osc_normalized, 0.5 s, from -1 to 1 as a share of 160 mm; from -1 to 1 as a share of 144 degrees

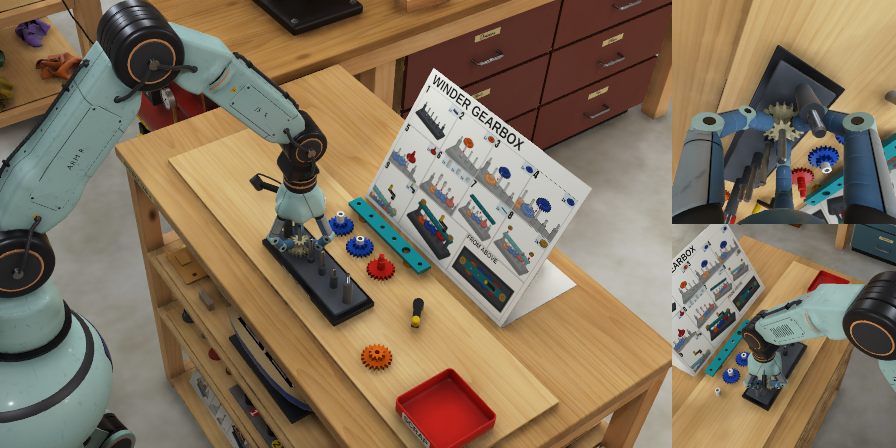R 458 -115 45, -1 0 -100, 99 -13 -1, 25, tips 0 -21 132, 17 9 132, -18 10 132. Base. Camera -289 -1022 1222, 49 53 -69, 75 -66 2

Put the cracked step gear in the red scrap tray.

[0.002, -0.002, 0.345, 0.000, 0.000, 0.000, 0.86, 0.000, 0.000, 0.000, 0.000, 0.000, 0.000, 0.000, 0.000, 0.000, 0.000, 0.000, 0.000]
